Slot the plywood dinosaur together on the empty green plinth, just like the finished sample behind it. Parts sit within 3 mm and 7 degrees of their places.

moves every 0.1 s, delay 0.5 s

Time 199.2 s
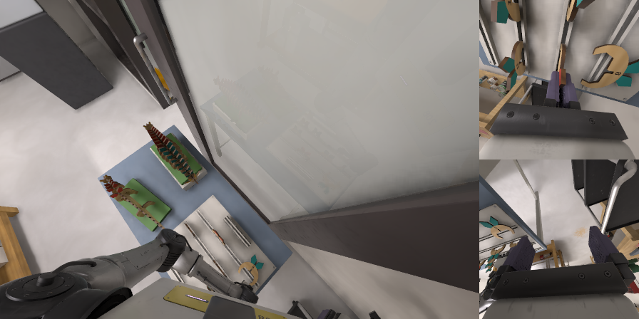C568 R579684169485595472560486421094e567606111 L499725185486598486572520567006e440657234

L485457515501493501500
L475459521502491501500
L468465525503489501500e464492518
L463472528503486501500e458489519
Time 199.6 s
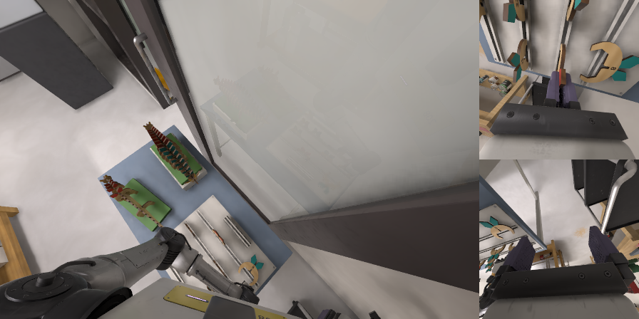C568 R579684169485595472560486421094e567606111 L499718186486598486572520567006e439657236

L460477530503485501500
L457482531503484501500
L456486531504484501500
L456490531504484501500
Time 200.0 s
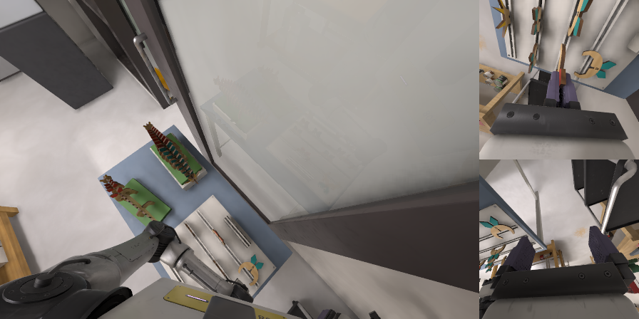C568 R579684169485595472560486421094e567606111 L490700194487598487562518576006e426655243

L456491531503484501500
L455493532503484500500
L455495531503484500500
L455496531503484500500
